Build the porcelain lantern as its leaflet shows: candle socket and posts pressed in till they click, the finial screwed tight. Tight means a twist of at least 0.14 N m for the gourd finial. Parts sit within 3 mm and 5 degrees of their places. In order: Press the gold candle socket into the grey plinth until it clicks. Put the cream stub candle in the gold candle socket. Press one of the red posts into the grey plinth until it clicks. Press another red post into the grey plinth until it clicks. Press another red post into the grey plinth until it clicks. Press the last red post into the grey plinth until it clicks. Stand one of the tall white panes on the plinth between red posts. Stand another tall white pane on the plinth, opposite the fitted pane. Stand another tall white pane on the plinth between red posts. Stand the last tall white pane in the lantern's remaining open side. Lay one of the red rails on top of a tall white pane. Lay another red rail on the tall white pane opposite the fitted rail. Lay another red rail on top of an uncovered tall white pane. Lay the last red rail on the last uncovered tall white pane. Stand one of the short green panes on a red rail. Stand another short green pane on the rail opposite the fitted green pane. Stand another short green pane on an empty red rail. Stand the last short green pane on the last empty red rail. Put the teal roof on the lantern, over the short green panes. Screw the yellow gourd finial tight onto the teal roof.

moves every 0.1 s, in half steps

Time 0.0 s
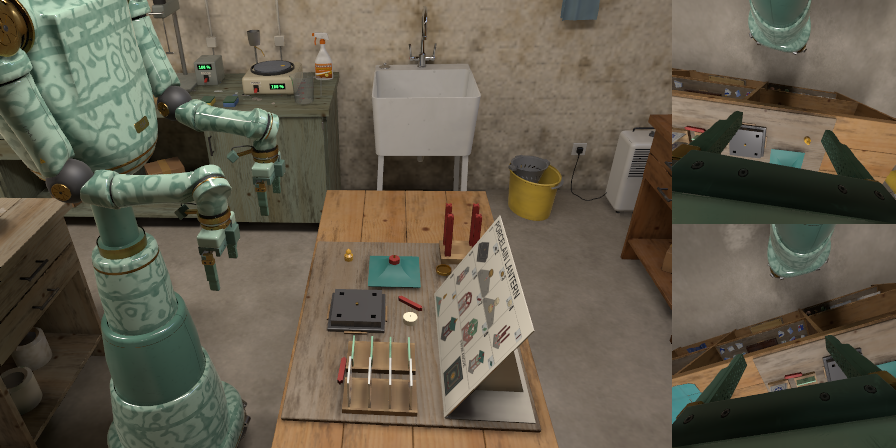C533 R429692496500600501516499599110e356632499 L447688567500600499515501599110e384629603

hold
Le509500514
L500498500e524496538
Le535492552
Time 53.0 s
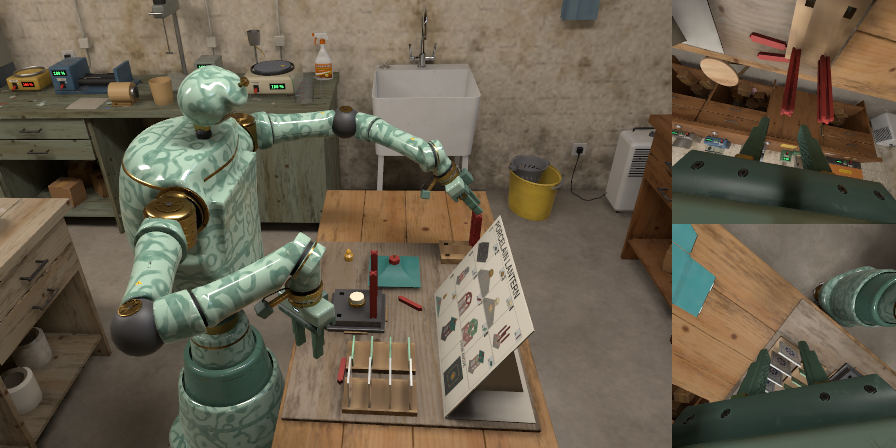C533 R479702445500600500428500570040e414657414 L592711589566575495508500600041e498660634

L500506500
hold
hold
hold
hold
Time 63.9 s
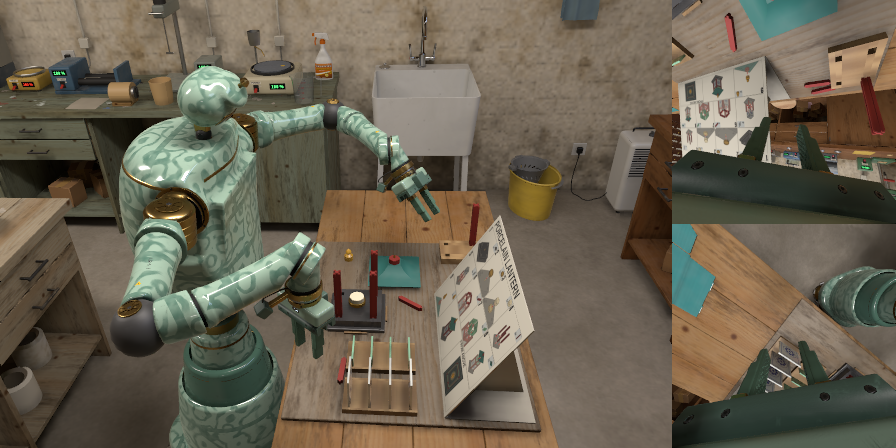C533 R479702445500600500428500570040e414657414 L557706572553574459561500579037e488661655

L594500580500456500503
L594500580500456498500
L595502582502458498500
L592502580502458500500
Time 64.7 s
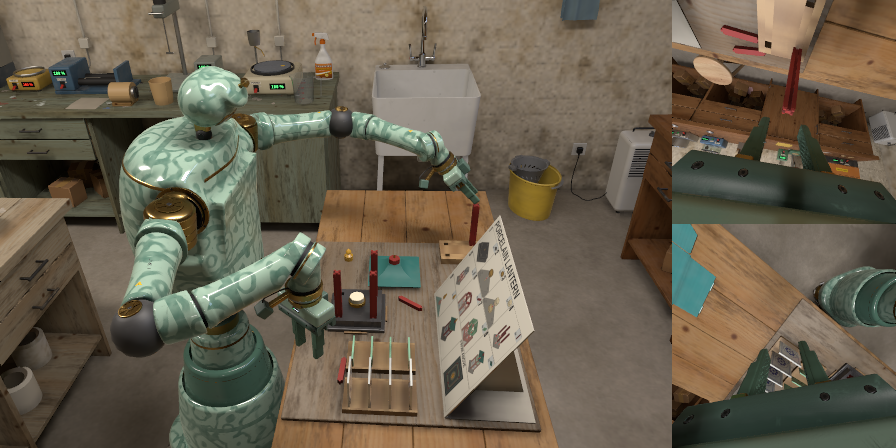C533 R479702445500600500428500570040e414657414 L593710603566575495508500600040e494663643

hold
hold
hold
L498500500
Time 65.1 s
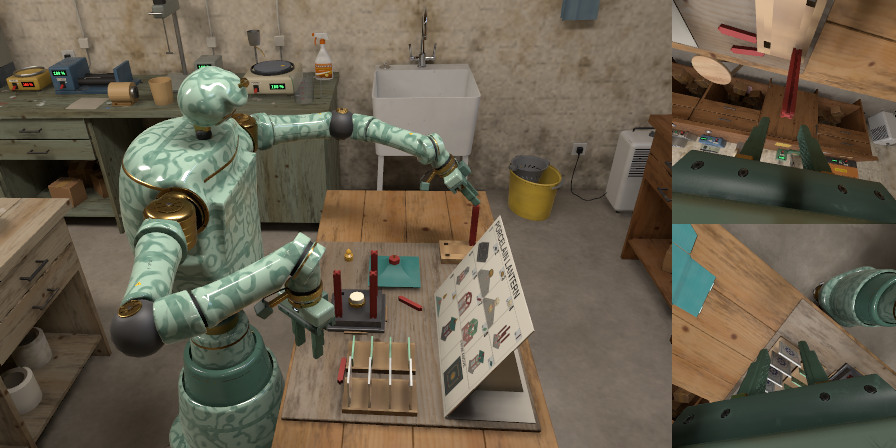C533 R479702445500600500428500570040e414657414 L593711603566575495508500600040e494664643

hold
hold
hold
L502514502500500500489
L505530503500500500487e502508491
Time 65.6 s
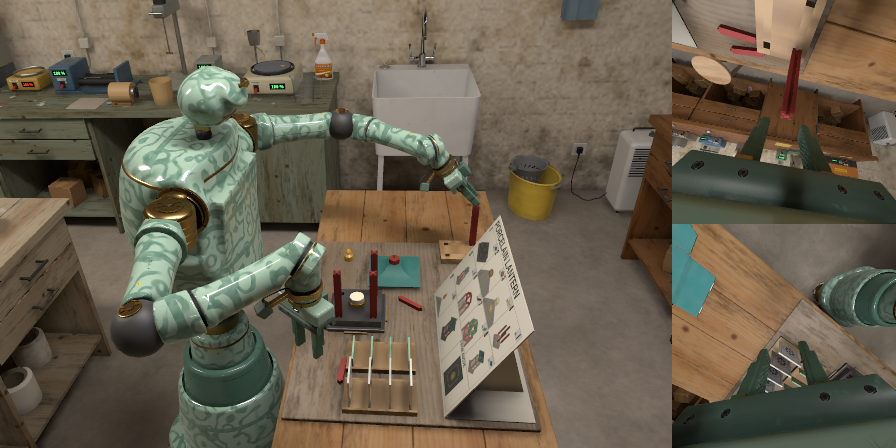C533 R479702445500600500428500570040e414657414 L594713604566575495508500600038e494665642

L508536500
L508536500
L508534499
L506526501
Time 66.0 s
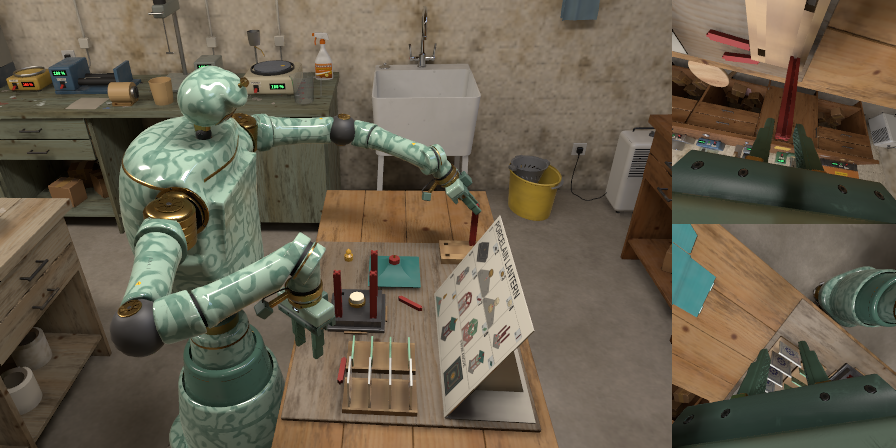C533 R479702445500600500428500570040e414657414 L596721604566575495508500600027e495668639

L504514499
hold
L500500500
L500500500500500500473
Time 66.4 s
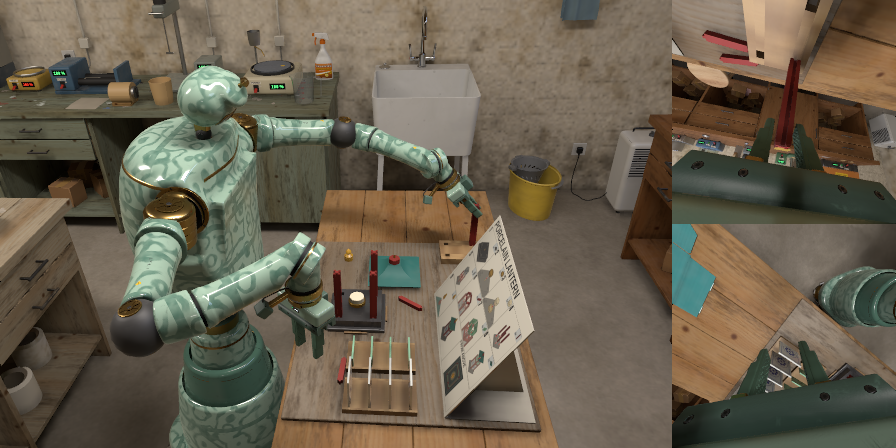C533 R479702445500600500428500570040e414657414 L596723604566575495508500600027e495669638

hold
L498498500
hold
hold
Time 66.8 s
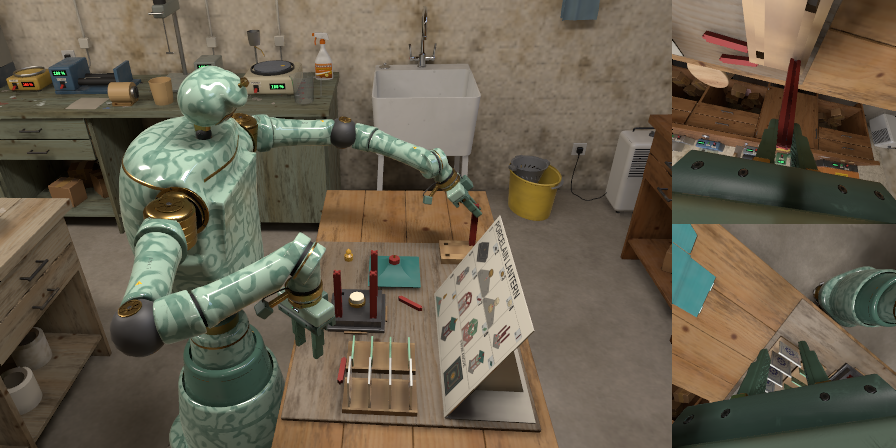C533 R479702445500600500428500570040e414657414 L596723604566575495508500600017e495669638

hold
L500478500
L498454500
L496430499
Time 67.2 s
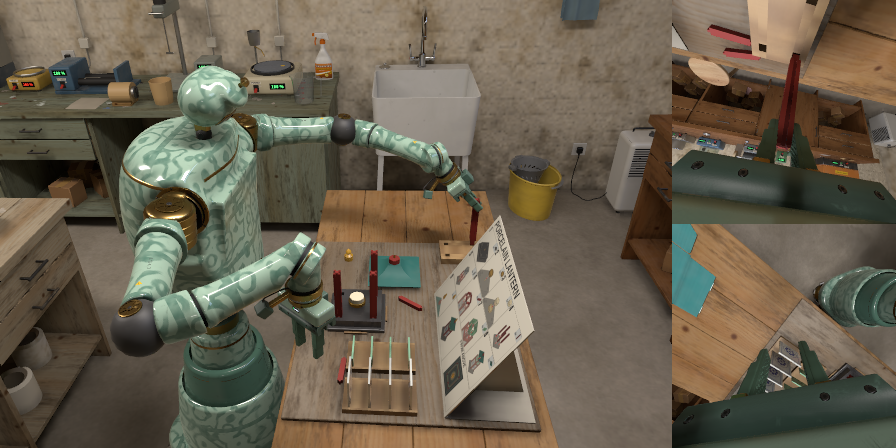C533 R479702445500600500428500570040e414657414 L596717604566575495508500600017e495667639

L489416494500502500500
L458428473500518500500e485462541
L424452451500536500500
L403478439500544500500
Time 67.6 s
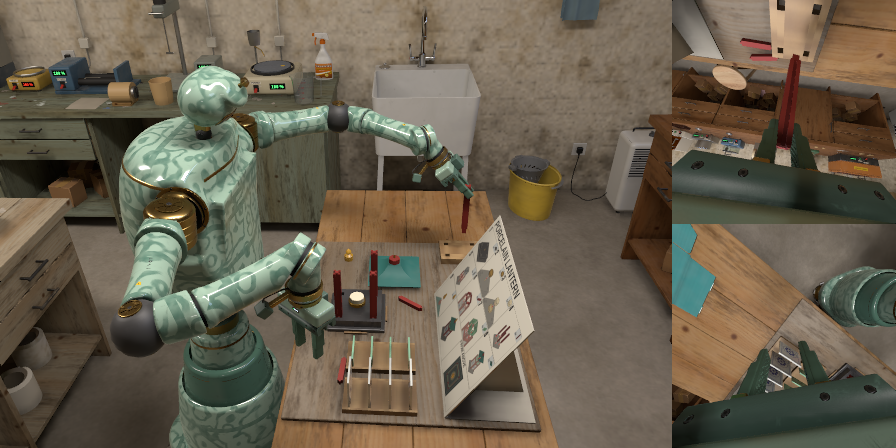C533 R479702445499600500428499570040e414657414 L588704598566574486521499598017e492660648

L396492432500548500500
L393500429498548502500
L391502429498548502500
L391504431500548502500
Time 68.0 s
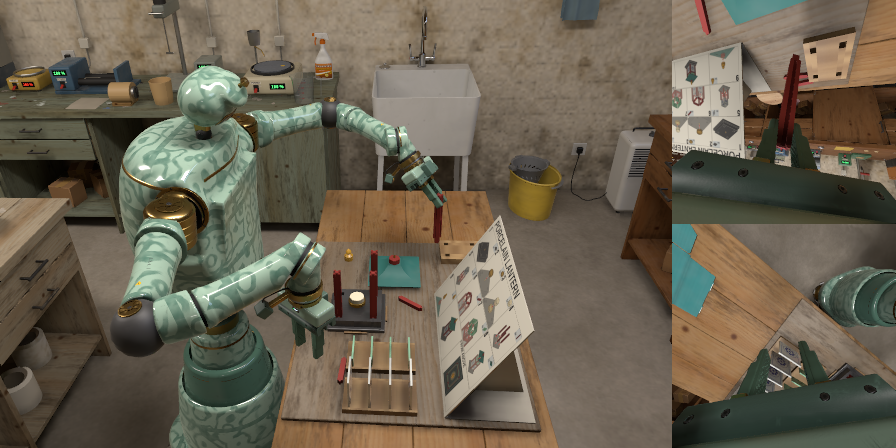C533 R479702445499600500428499570040e414657414 L562703581556574462557499582017e486660658

L389504431500550502500e484498521
L389502431498550500500
L389502431498548500500
L387502432500548502500
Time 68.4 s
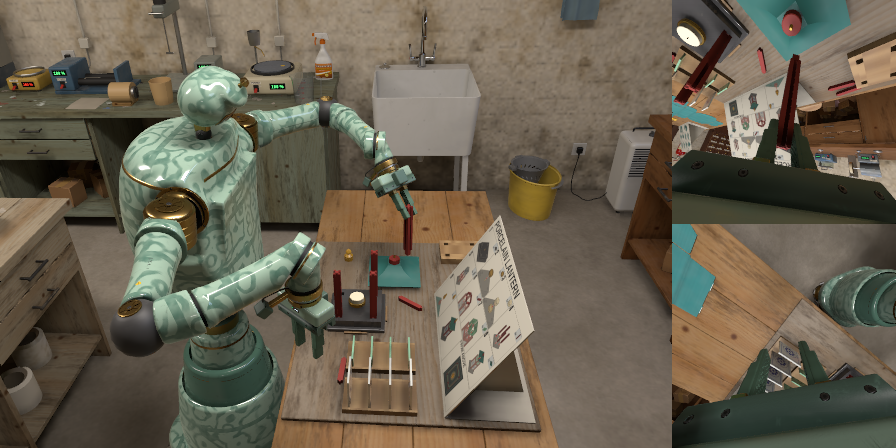C533 R479702445499600500428499570040e414657414 L538703567539574445582499557017e483661661

L385502432500550502500
L386502434500550502500
L386502434500550502500
L386500434498550500500
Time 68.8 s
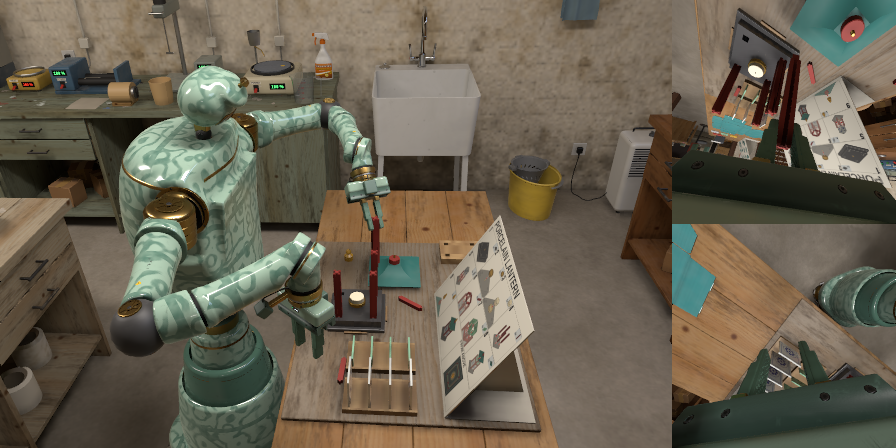C533 R479702445500600500428500570040e414657414 L517703555520574436596499529017e484662659

L386502436498548500500e522502467
L396516442500546502500
L412530451500540502500
L443540470498524502500
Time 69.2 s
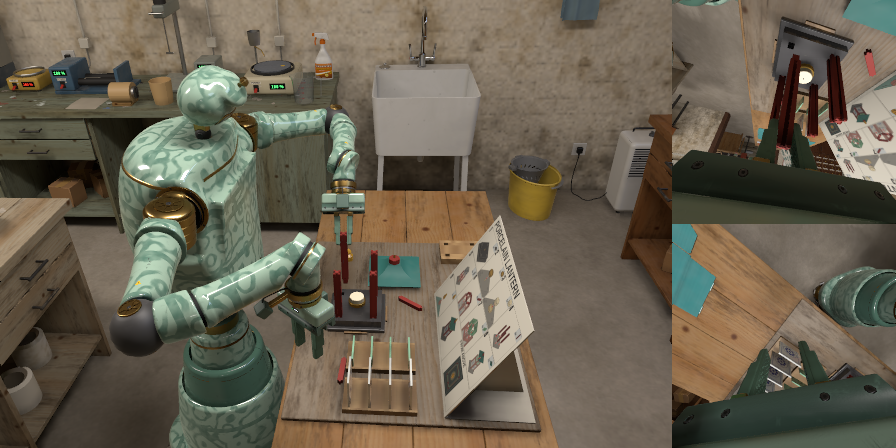C533 R479702445500600500428500570040e414657414 L493708541496574433600499494017e489664651

L475540488
L494526499500502500500
hold
hold
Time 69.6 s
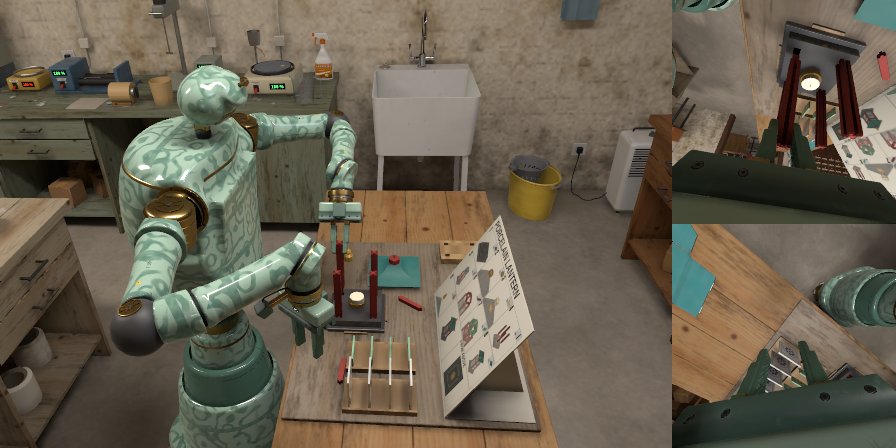C533 R479702445500600500428500570040e414657414 L492712541495574433600500492017e490668650

L500500498
hold
hold
hold
L498502502
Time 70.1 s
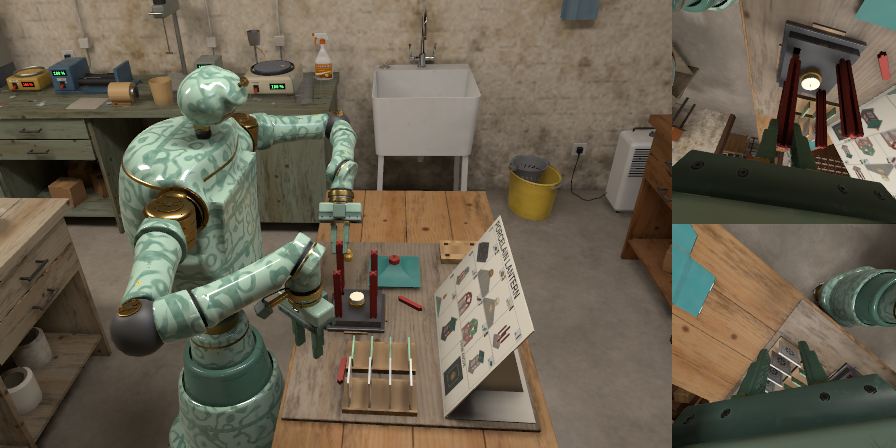C533 R479702445500600500428500570040e414657414 L492713541495574433600500492017e490668650

L498506502
L501508504
L501508504
L500510502
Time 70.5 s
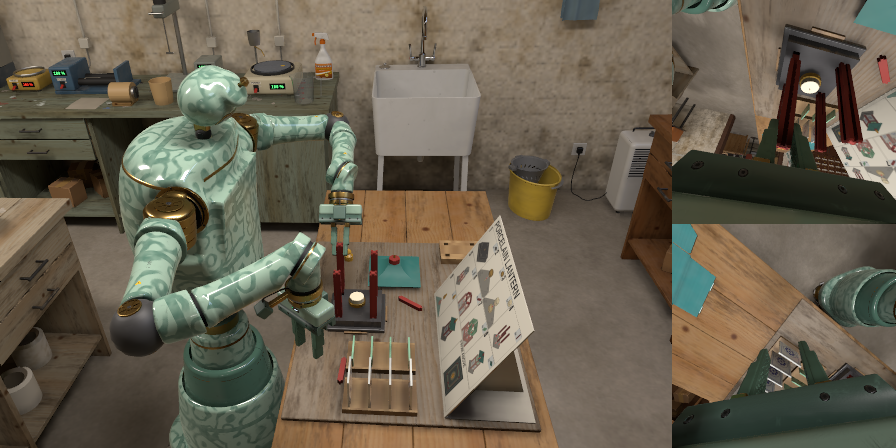C533 R479702445500600500428500570040e414657414 L492715541495574433600500492017e489669650

L498510500
L498508500
L500508500
L500510502
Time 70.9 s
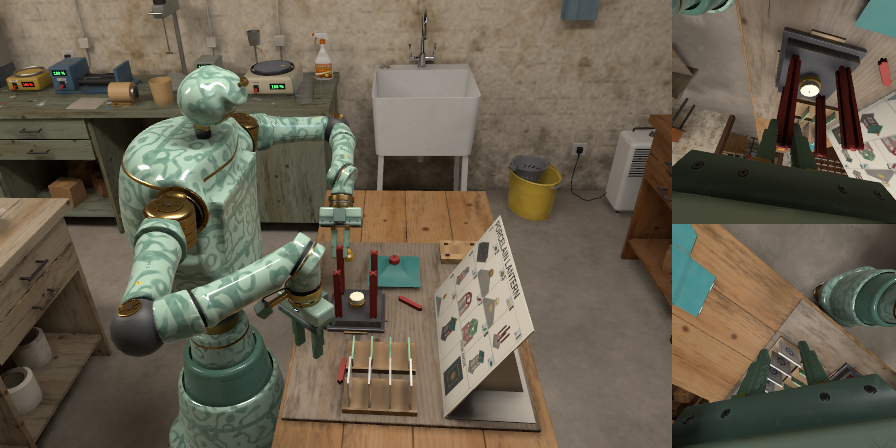C533 R479702445500600500428500570040e414657414 L492717541495574433600500492017e489670650

L500510500
L500510500
L498510500
L498510500
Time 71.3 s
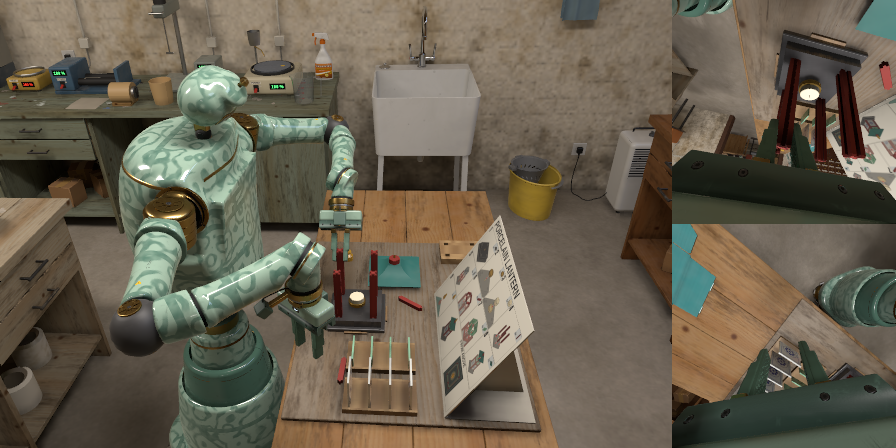C533 R479702445500600500428500570040e414657414 L492719541495574433600500492017e489672650

L500510500
L500510500
L498512502
L498516500
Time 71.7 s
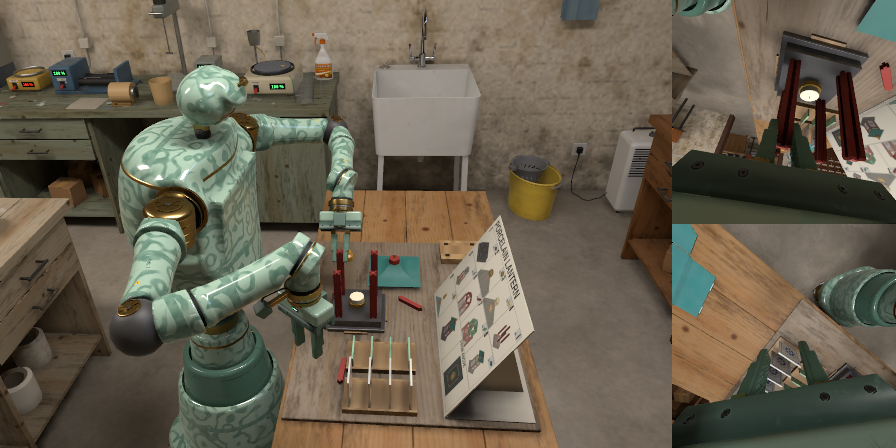C533 R479702445500600500428500570040e414657414 L492720541495574433600499492017e488673650

L500520500
L500520500
hold
hold
L500508502
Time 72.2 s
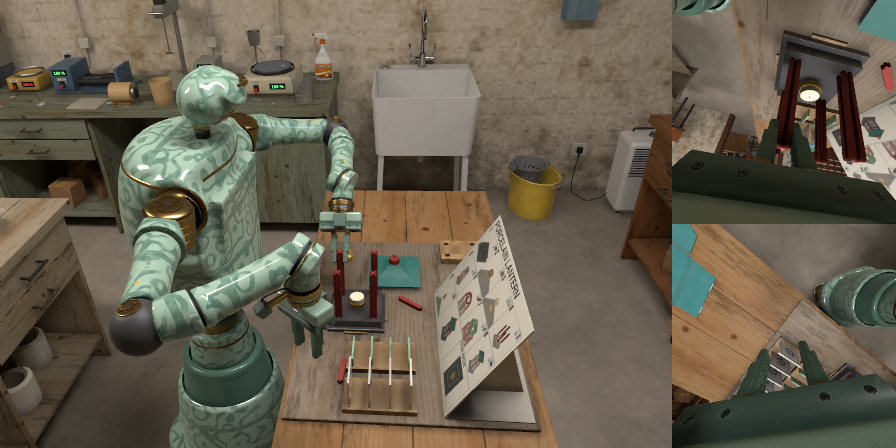C533 R478702445500600500428500570040e414657414 L492720541495573432600500492017e488673651

L500498502
L498496500
hold
hold
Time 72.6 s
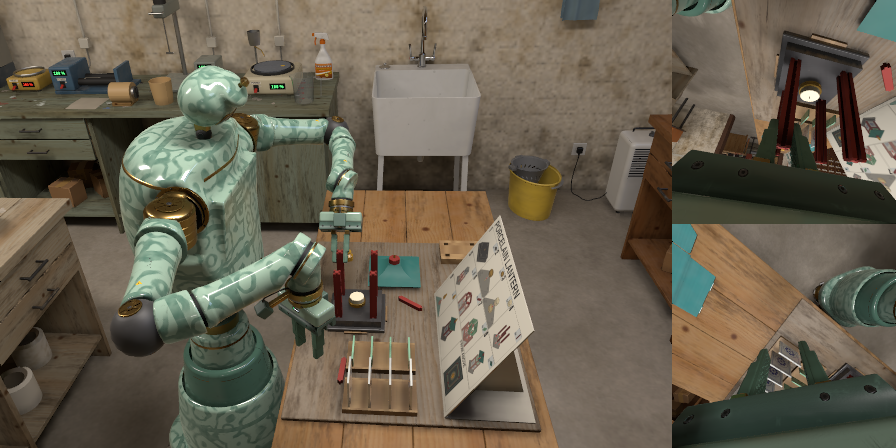C533 R479702445500600500428500570040e414657414 L492720541495574433600500492017e488673650

hold
L498498500500500500500
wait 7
L498498500500500500517
hold
hold
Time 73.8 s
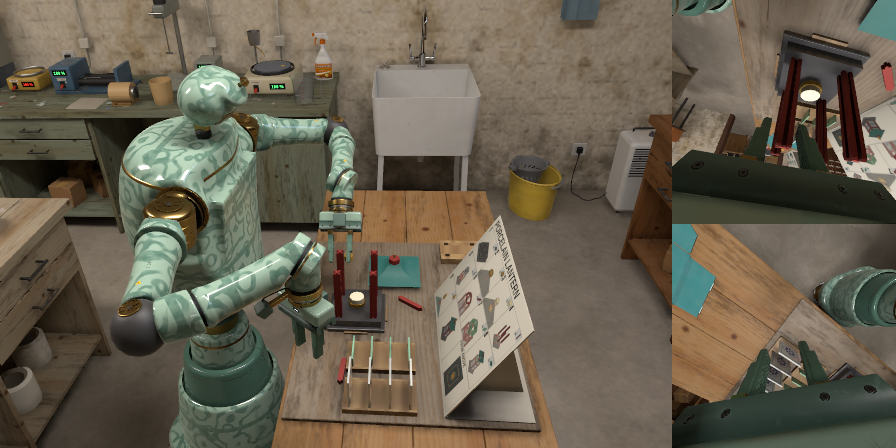C533 R479702445500600500428500570040e414657414 L492720541495574432600500492034e488673650

hold
R500500500500500500497
R505508505500494500500 L501486504
R515518514500484500500 L502462510502500500500
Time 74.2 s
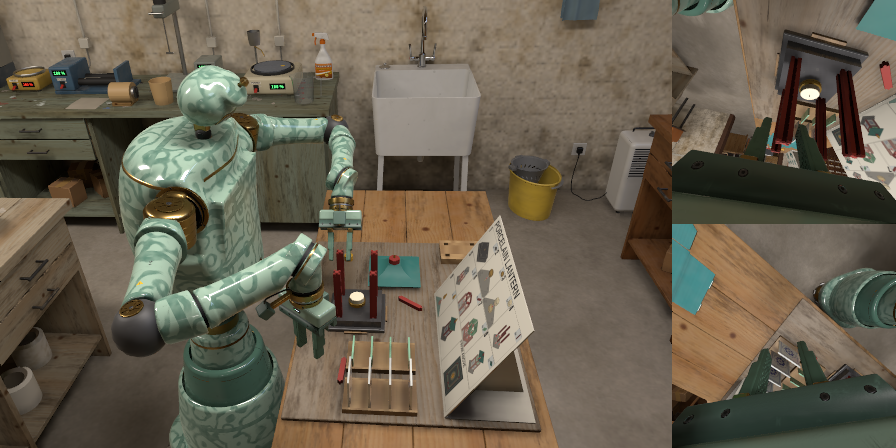C533 R480703445499600500426499567037e415657414 L492717542495574433600500492034e488672651

R527536525500470500497 L502440524504500499500
R540552537500458498492 L506426542508500499500
R547562546500448498500 L511440571516500499500
R550566550500444498497 L515470603524500500503
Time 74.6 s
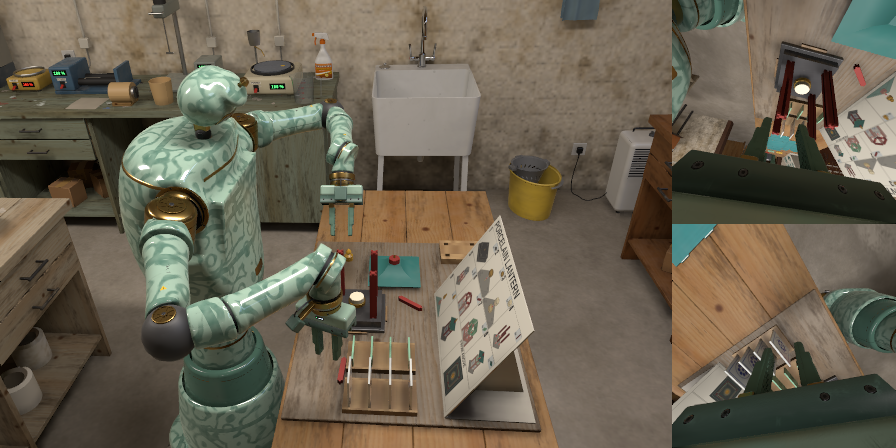C533 R489715454499600500408499539026e425662416 L494705554496580440600499493035e486661657

R550566548500446498500 L517490621528500499500
R545566543500448498500 L515496625530502498500
R530558529500464498500 L515496625530502498500
R515546514500484498500 L518496627530500498500
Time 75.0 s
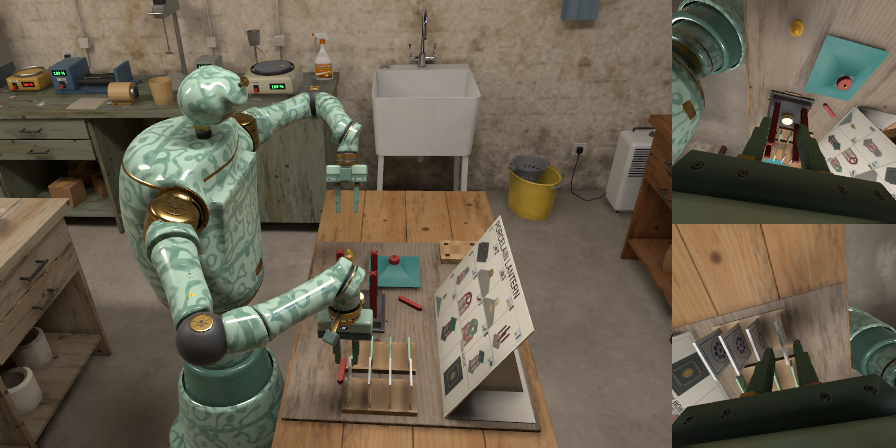C533 R497728461500600500400500509026e436671421 L498703581498590457600499492037e474655670

R505528505 L518496627531500500500
L518494627531500500500
L518494629532500498500
R498500500500500500500 L518494627532500498503
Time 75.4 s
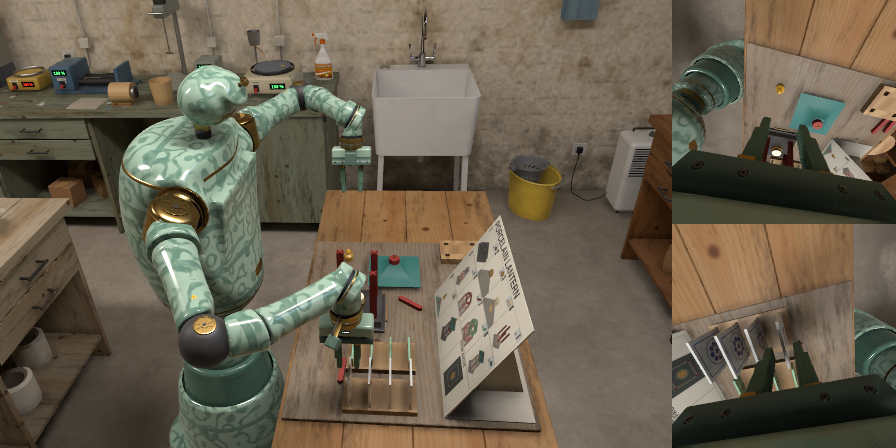C533 R497731462500600500400500508026e437673421 L502702608499598478600499493039e462653679

L518494627530500498500
L517494623530500498500
R500498500 L514496605526500499500
L510496577520500500500
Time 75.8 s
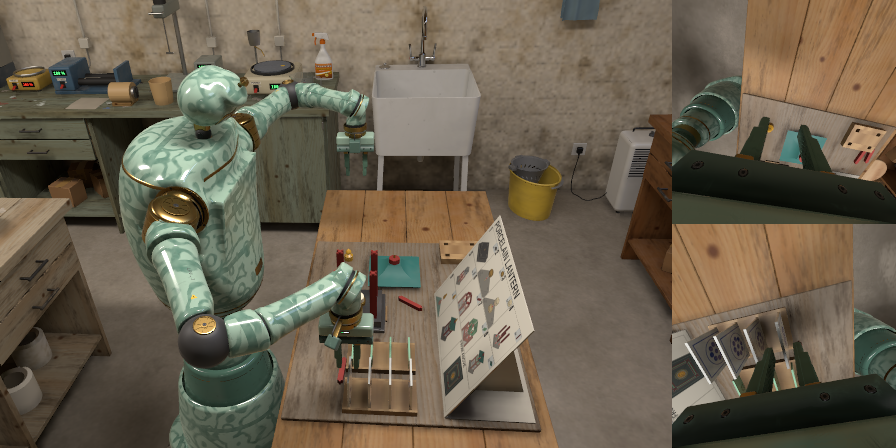C533 R497731462500600500400500508026e437673421 L505701632500600496600500493040e453653683

L507498546512500500500
hold
L501500504
hold
hold
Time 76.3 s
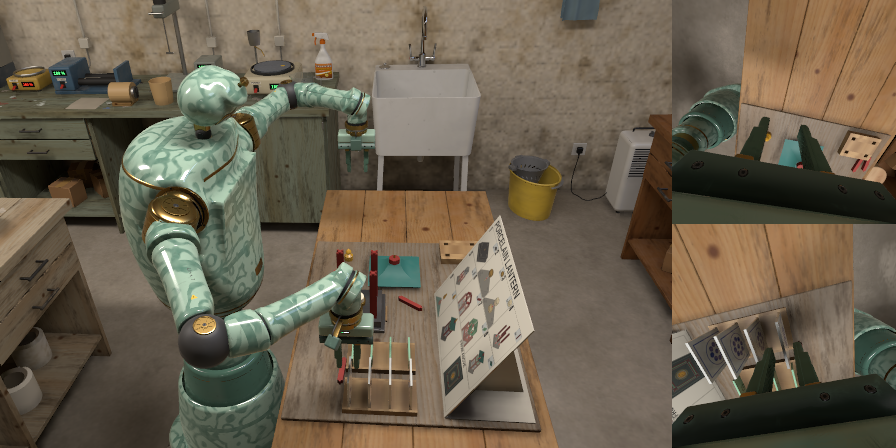C533 R497731462500600500400500508026e437673421 L506701636500600500600500492040e452654684

hold
R500516500500500500487
R502532500
R502536500
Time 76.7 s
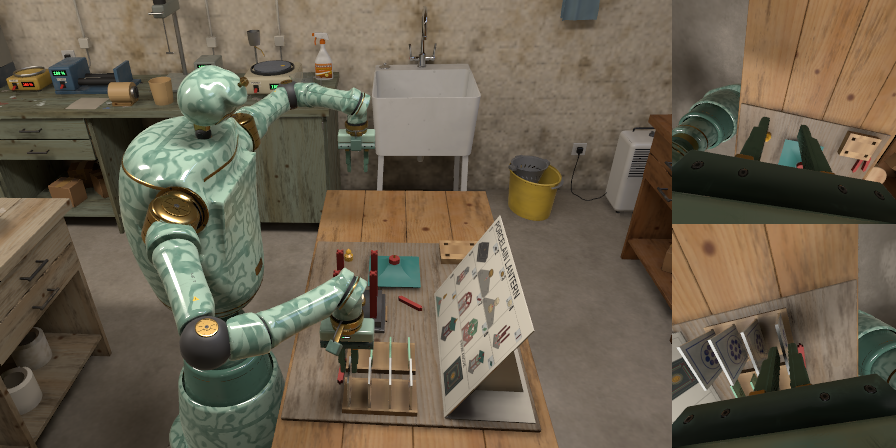C533 R497735462500600500400500508013e437674422 L506701636500600500600500492040e452654684

R500532500
R498518500
R498506498
hold
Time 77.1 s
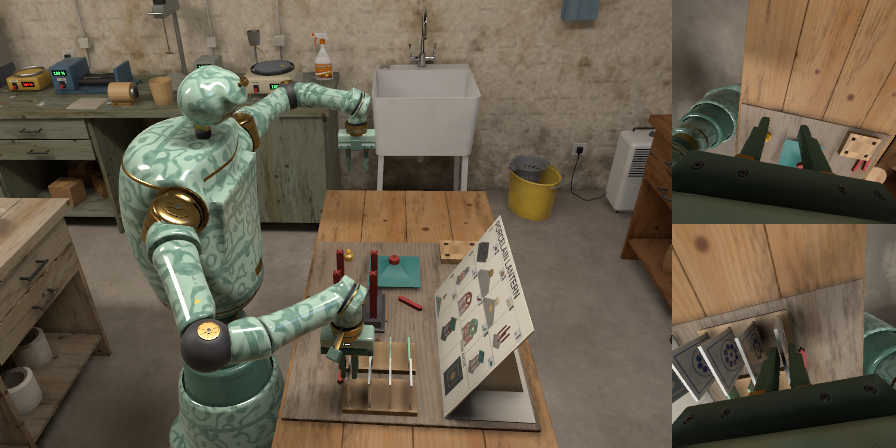C533 R497739462500600500400500508013e437676422 L506701636500600500600500492040e452654684

hold
R500500500500500500487
hold
hold
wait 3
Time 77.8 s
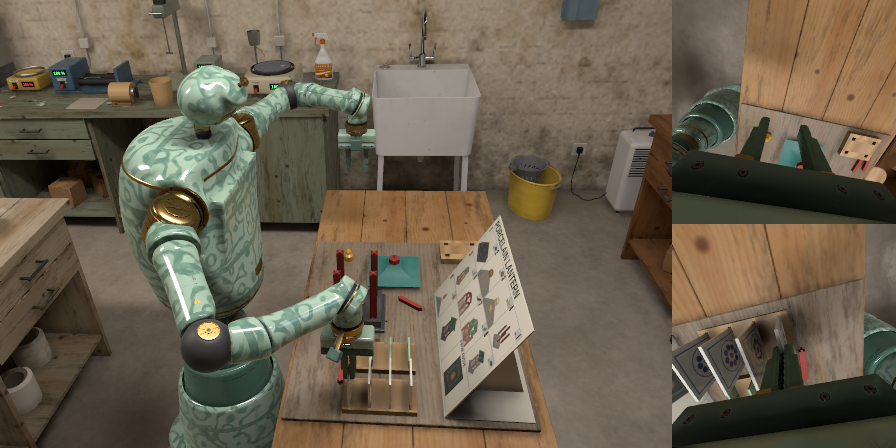C533 R497739462500600500400500508003e437676422 L506701636500600500600500492040e452654684

R500480500
R500456500
R500432500
R498414502
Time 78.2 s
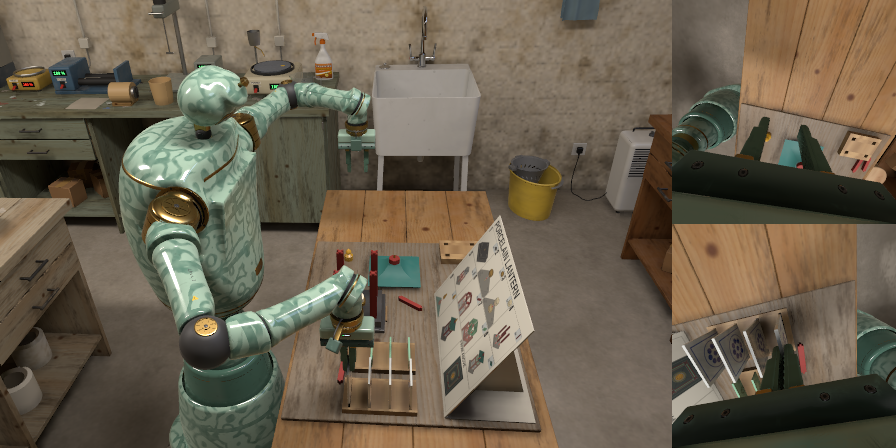C533 R497731461500600500400500508003e437673421 L506701636500600500600500492040e452654684

R498400513
R497396525
R496404554
R495420580
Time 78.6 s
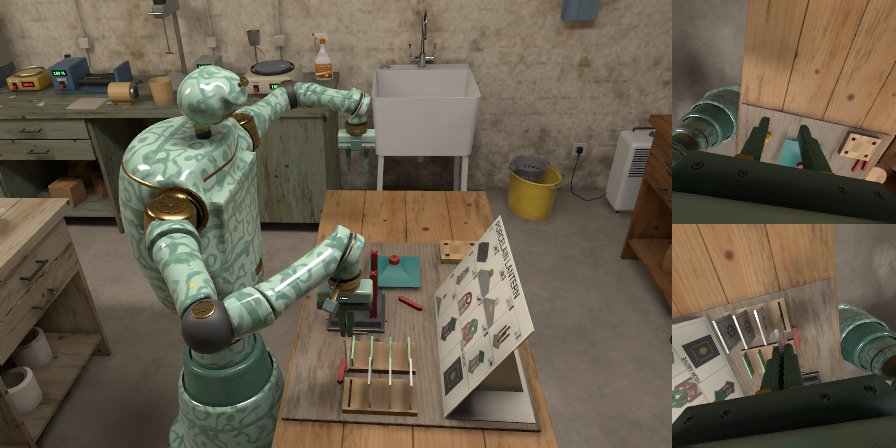C533 R497709468500600500400500508003e441663422 L506701636500600500600500492040e452654684

R492438597
R490450608
R490456610502498500500
R490458612
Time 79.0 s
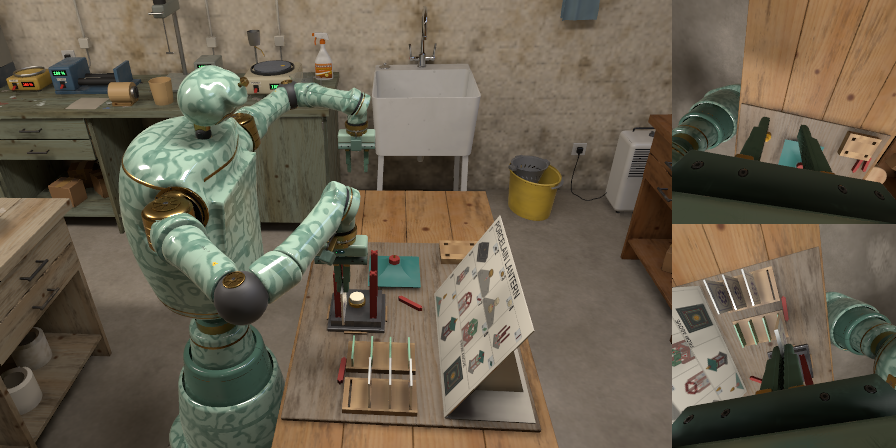C533 R495699487500600499400500508003e455654431 L506701636500600500600500492040e452654684

R490460612
R490460612
R490460610
R490462610
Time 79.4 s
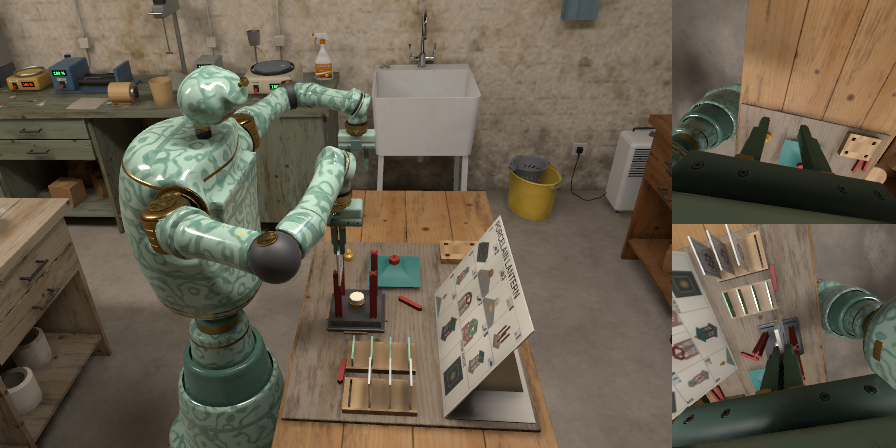C533 R493689514500600499400500507003e469644447 L506701636500600500600500492040e452654684

R489476606e547476587
R489492596e539492580
R493516560e525512548
R498532523e511524514 Le502494502
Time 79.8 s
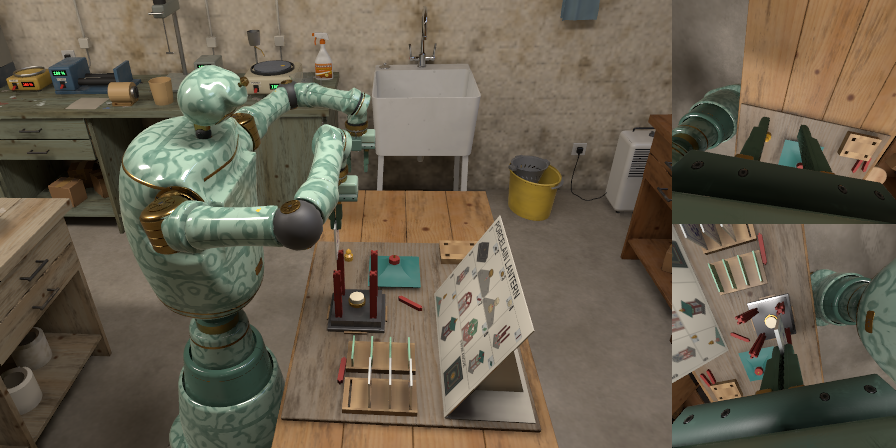C533 R491688533500600499400500507003e477641462 L506701636500600500600500492040e452654684

R501526504
R500508500502500500500
hold
hold
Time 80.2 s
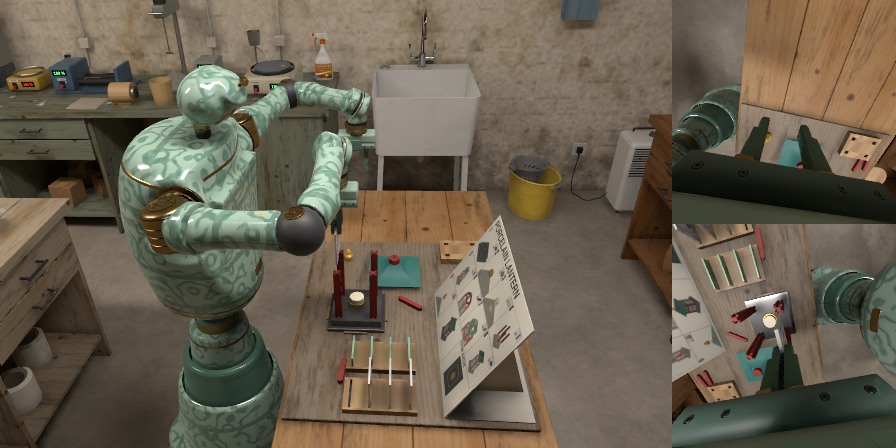C533 R491691533500600500400500507003e477644462 L506701636500600500600500492040e452653684

R500500498
hold
hold
hold
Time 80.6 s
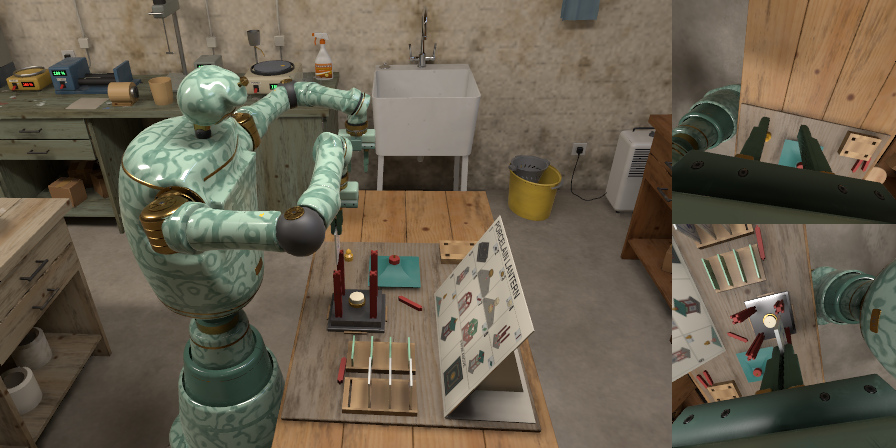C533 R491691533500600500400500507003e477644462 L506701636500600500600500492040e452653684

R500508500
R500518500
R498520498500502502500
R498516498
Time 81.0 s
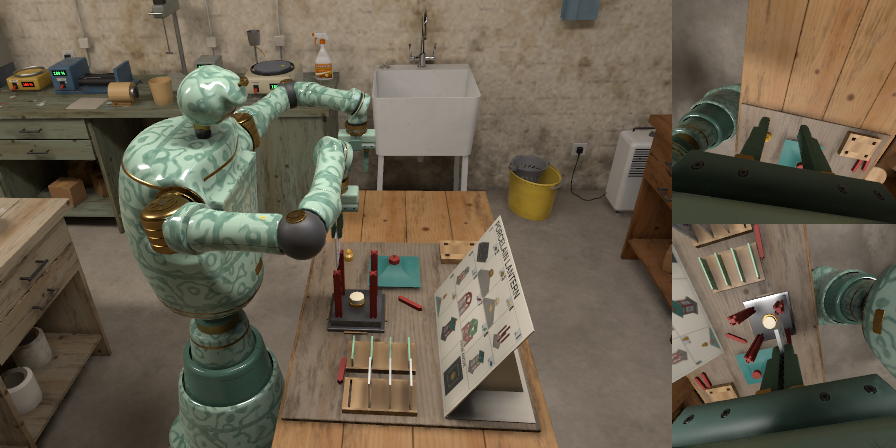C533 R491694533500600500400500508003e478646462 L506701636500600500600500492040e452653684

R500514500
R500510500
R498504500
hold
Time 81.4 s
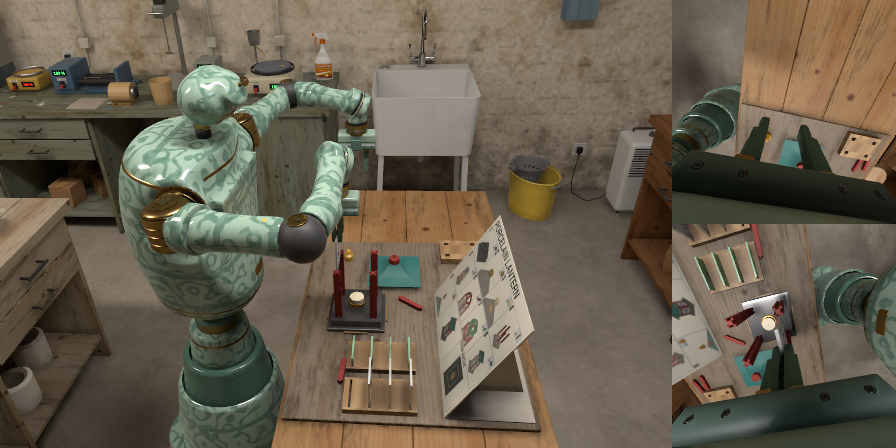C533 R491697533499600500400499508003e478648462 L506701636500600500600500492040e452653684

hold
hold
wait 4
R498518500
R498540500
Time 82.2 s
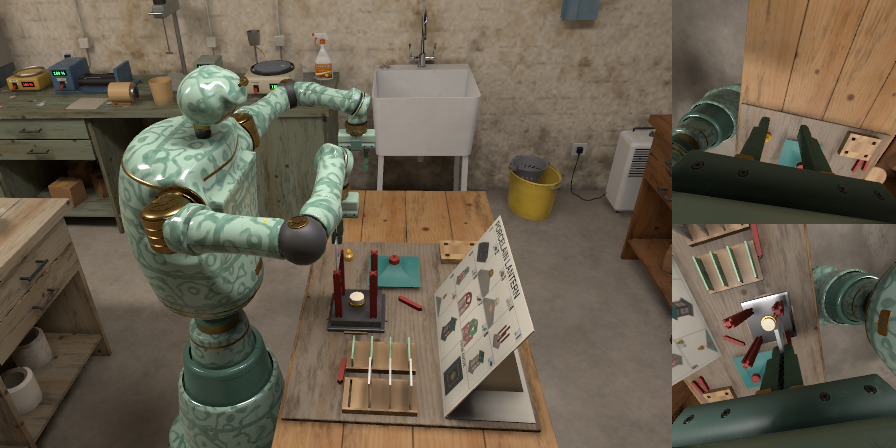C533 R491700533499600500400499508003e478649462 L506701636500600500600500492040e452653684

R498556500
R498562498500500500500
R498566498
R498566500e498558500
